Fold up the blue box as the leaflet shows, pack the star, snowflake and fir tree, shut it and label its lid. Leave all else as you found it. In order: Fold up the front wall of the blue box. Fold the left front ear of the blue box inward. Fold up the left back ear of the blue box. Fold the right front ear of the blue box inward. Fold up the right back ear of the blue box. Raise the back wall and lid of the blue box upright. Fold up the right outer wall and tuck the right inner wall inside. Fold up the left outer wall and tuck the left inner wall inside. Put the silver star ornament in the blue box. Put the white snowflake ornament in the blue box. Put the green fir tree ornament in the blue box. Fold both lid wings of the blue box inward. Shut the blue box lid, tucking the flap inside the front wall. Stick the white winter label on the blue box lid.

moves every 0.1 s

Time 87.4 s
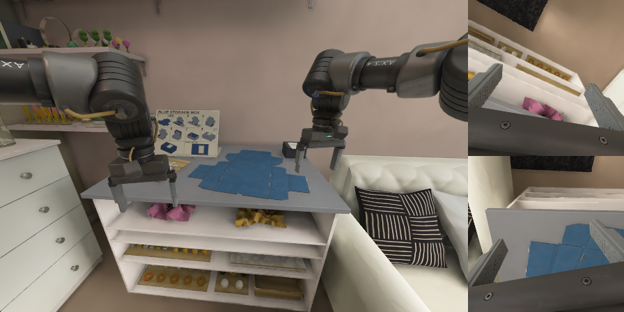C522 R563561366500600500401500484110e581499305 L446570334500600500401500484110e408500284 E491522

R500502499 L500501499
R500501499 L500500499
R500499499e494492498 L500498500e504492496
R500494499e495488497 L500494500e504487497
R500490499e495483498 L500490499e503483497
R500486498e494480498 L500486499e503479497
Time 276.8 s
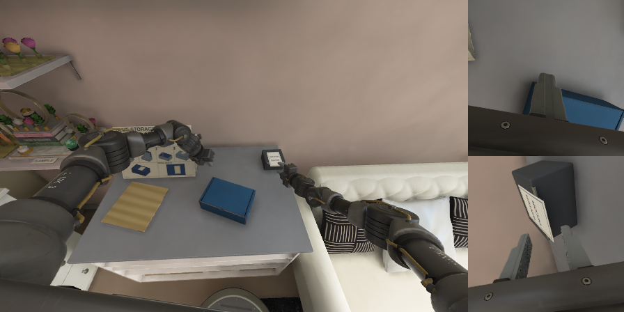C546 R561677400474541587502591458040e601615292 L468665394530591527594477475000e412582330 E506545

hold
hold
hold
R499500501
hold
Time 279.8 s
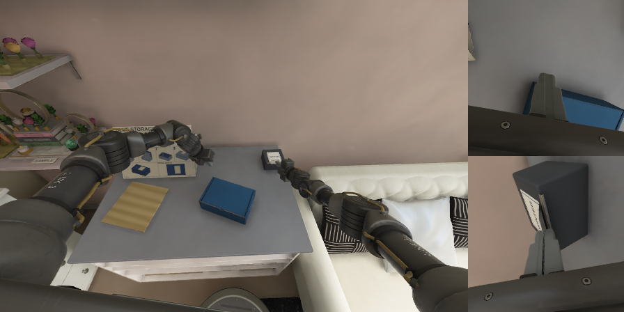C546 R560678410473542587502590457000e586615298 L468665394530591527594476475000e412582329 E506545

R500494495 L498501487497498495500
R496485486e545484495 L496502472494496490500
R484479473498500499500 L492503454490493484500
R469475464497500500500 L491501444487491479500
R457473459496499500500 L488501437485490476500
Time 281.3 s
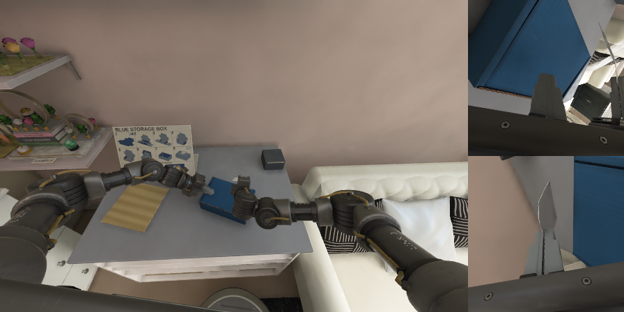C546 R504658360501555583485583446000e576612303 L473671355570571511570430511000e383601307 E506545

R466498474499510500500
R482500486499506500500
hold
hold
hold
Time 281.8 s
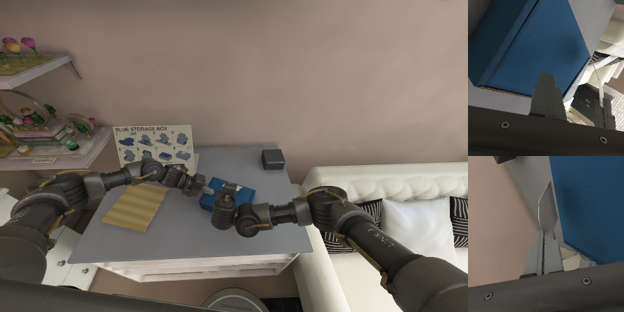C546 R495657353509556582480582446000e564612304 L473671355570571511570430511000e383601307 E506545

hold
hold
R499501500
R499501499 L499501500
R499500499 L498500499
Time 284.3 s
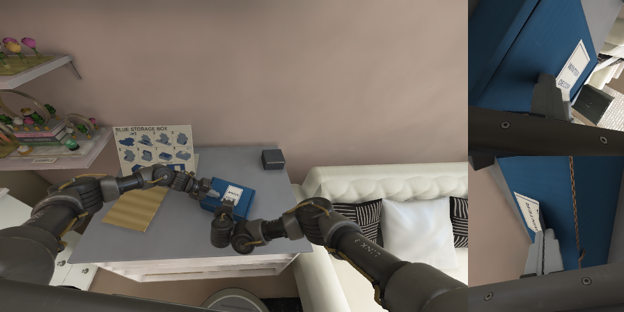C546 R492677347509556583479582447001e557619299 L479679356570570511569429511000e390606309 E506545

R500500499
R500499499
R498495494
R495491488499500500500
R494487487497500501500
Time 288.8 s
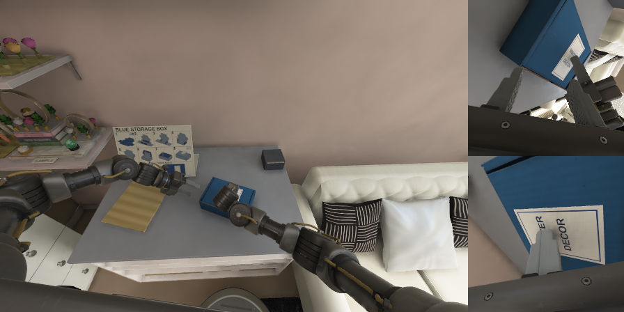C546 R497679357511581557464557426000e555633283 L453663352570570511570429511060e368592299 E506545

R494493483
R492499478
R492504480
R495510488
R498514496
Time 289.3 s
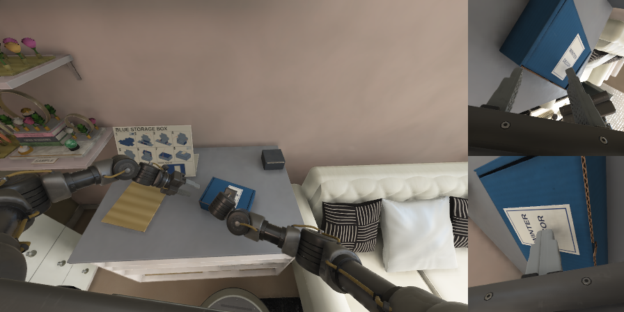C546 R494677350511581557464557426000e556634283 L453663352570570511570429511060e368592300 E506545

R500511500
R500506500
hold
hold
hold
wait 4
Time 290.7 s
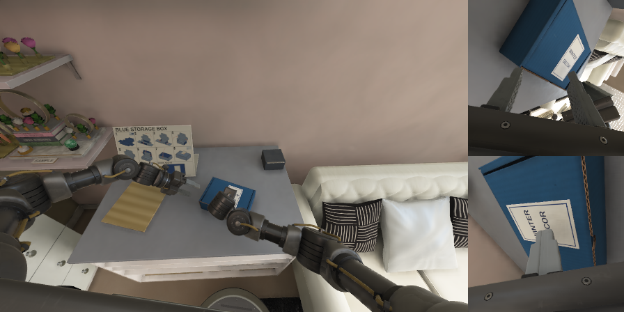C546 R494675348511581557464557426000e557633283 L454663352570570511570429511060e369592299 E506545

R498462495500500500540
R498464495500500500540
R498471495500500499534
R499484497
hold
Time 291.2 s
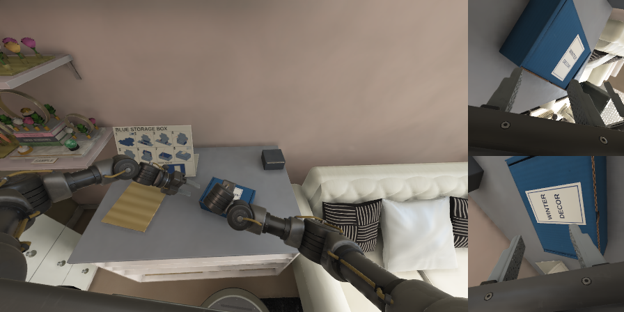C546 R493659346511581557464557426060e558629288 L454663352570570511570429511060e369592299 E506545

hold
hold
L500501500
hold
hold
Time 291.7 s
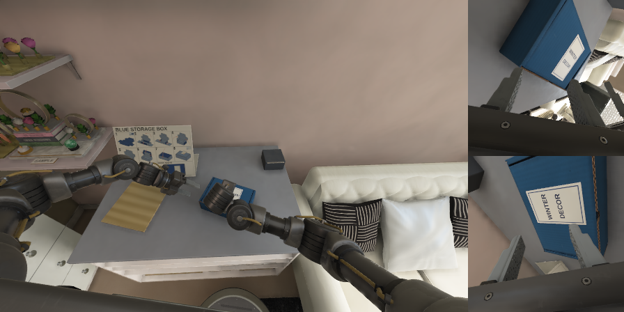C546 R493659346511581557464557426060e558629288 L454663352570570511570429511060e368592299 E506545

hold
R501501500
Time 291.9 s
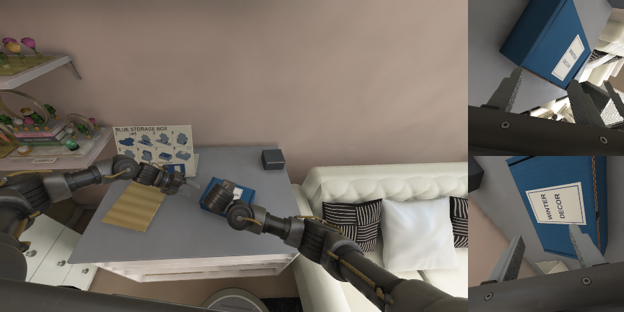C546 R493659346511581557464557426060e558629288 L454663352570570511570429511060e368592299 E506545

done
